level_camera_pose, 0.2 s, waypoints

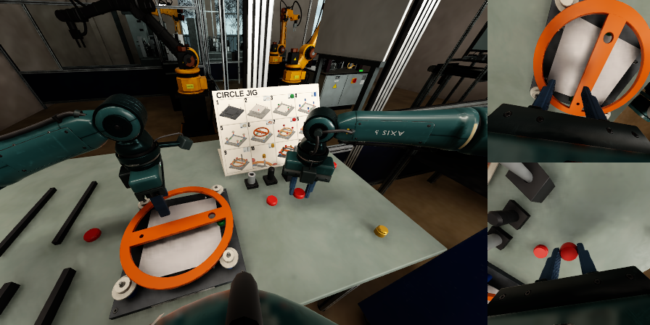R 161 356 320, 0 100 1, 96 0 -26, 32. L -192 312 249, 0 100 0, 41 0 -91, 51. Base. Head 0 38. Camera 1264, 0 61 79, 100 0 0
R540589330500600501596500474032 L452578312500600500541500409051 B500500500 E500500

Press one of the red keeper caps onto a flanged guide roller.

R531587321500600500596500474000 L450578314500600500542500409051
